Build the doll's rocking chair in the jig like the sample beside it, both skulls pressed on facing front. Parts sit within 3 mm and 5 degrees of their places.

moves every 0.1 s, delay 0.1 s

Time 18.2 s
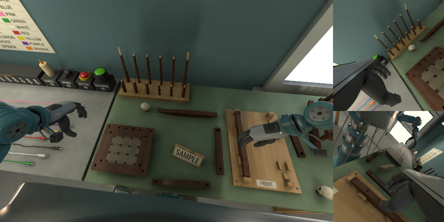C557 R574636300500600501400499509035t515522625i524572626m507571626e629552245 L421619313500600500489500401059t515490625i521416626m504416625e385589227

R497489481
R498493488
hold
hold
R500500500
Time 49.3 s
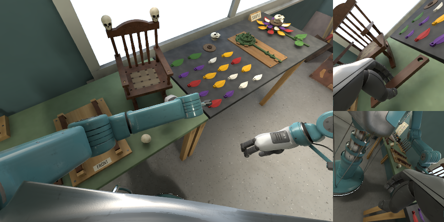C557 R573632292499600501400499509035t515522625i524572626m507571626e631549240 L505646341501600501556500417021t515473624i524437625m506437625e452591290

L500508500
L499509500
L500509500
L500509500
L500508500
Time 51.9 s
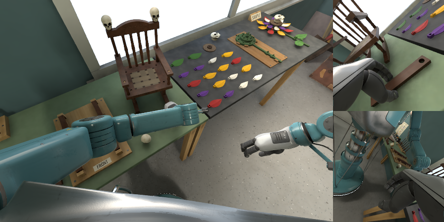C557 R573632292499600501400499509035t515522625i524572626m507571626e631549240 L505657341502600502556500417039t514481624i524427625m507427625e453591290

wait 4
L500499500
hold
hold
L500499500
L500496500
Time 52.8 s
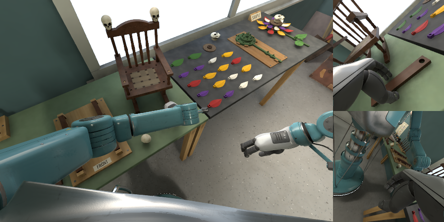C557 R573632292499600501400499509035t515522625i524572626m507571626e631549240 L505657341502600502556500417044t515483624i524424625m507424625e453591290

L500490500
L500484500
L500476500
L499470500t500497500i500502500m500503500
L496472498t500495500i500504500m500505500
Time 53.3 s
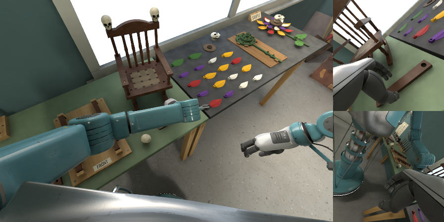C557 R573632292499600501400499509035t515522625i524572626m507571626e631549240 L505648341502600502556500417044t515483624i524424625m507424625e450589292

L493479495t500495500e487496506
L488488491t500496500i500504500m500505500e483499504
L482493487t500496500i500504500m500505500
L474492482i500504500
L469488479t500501500i500499500m499500500
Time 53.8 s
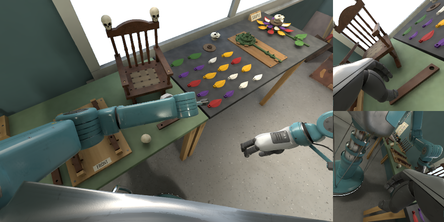C557 R573632292499600501400499509035t515522625i524572626m507571626e631549240 L498639337502600502555500417031t515476624i524430625m507431625e439589293

L469487479t500496499i500501500m500502499
L472489481t500499500m500501500
L478492486t500497500i500501500
L485495489t501492498i500504499m500504499
L492497494t500499500i500501500m500499500
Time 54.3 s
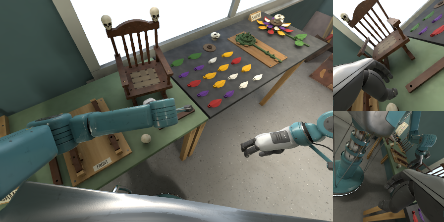C557 R573632292499600501400499509035t515522625i524572626m507571626e631549240 L484633327502600502556500417026t515474624i524431625m506433625e425591290

Lt500498500i500501500m500501500
Lt500494499i500502500m500503499
Lt499502501i500500501m500499501
B500501500
Lm500497501 B497507503
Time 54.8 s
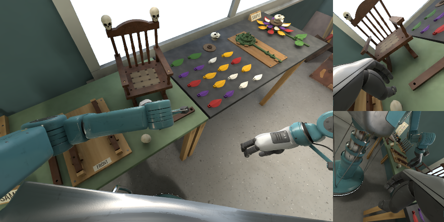C557 R573632292499600501400499509035t515522625i524572626m507571626e631549240 L483633326502600502556500417020t515469624i524433625m506435625e424591290

B493517507
B489529512
B484539517
B480547520
B478553522
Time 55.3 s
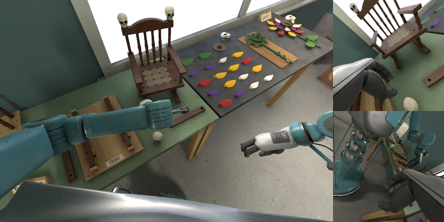C557 R573632292499600501400499509035t515522625i524572626m507571626e627549240 L483633326502600502556500417025t515473624i524433626m506433625e421591288

B477557524
B477557525
B477554524
B479550521
B482543518
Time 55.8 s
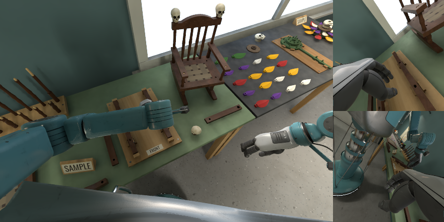C557 R573632292499600501400499509035t515522625i524572626m507571626e628549241 L483633326502600502556500417025t515473624i524433626m506433625e422591288

B486534514
B491523510
B496511505
hold
hold
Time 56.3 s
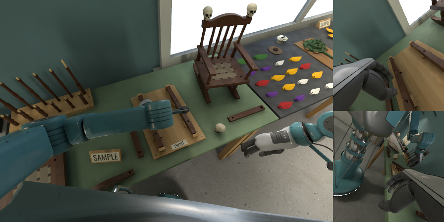C557 R573631292499600501400499509035t515522625i524572626m507571626e632549241 L483633326502600502556500417025t515473624i524433626m506433625e425591290

hold
hold
hold
hold
L499500501
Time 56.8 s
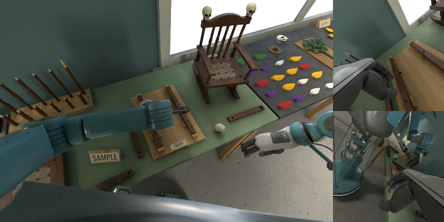C557 R573632292499600501400499509035t515522625i524572626m507571626e631549240 L483633326502600502556500417025t515473624i524433626m506433625e425591290

L490499504500502500500
L479497508500504500500
L469496513500506500500
L462496516500508500500
L456495518500510501500e453479495
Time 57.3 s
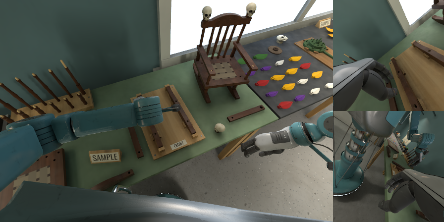C557 R573632292499600501400499509035t515522625i524572626m507571626e631549240 L473632330502600502550500413025t515473624i524433626m506433625e411587288

L453495519500510501500e452475492
L452495520500511500500e454474488
L453494520500511500500e457473484
L452494519500511500500e461472483
L452494520500512500500
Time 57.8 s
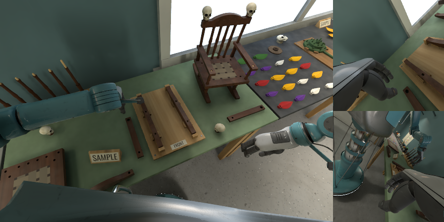C557 R573632292499600501400499509035t515522625i524572626m507571626e631549240 L448629340501600501532501405025t515473624i524433626m506433625e388573282

L452495520499512500500
L452494520500512500500
L452495519500512501500
L452496520500512501500
L453495520500511500500
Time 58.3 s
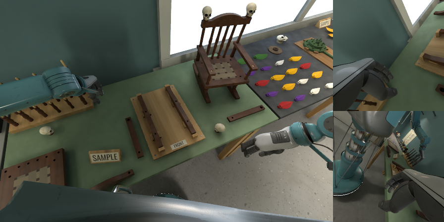C557 R573632292499600501400499509035t515522625i524572626m507571626e631549240 L425626350501600500512500401025t515473624i524433626m506433625e376562274

L454493520500511500500
L458495517500510500500
L464499514501508501500
L477504510501506501500
L488508505500504500500
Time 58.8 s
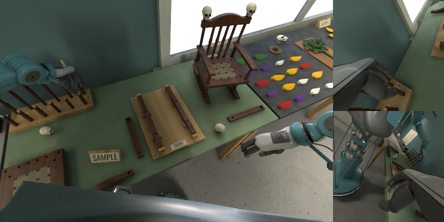C557 R573632292499600501400499509035t515522625i524572626m507571626e631549240 L400624360500600500492500400025t515473624i524433626m506433625e372556271

L495509502
L498508500500501501500
L500505500500501501500
hold
hold
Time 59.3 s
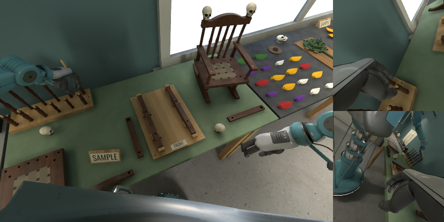C557 R573632292499600501400499509035t515522625i524572626m507571626e631549240 L398628361500600500489500401025t515473624i524433626m506433625e373557271

hold
hold
L501507500
L501514500500500499500
L500519500e504505504
L500521500
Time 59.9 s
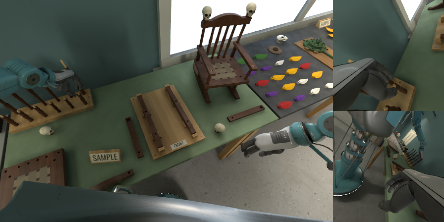C557 R573632292499600501400499509035t515522625i524572626m507571626e631549240 L398633360501600500489500401025t515473624i524433626m506433625e374558272

L500519500
L500516499
L500511500
L500508500
L500504500
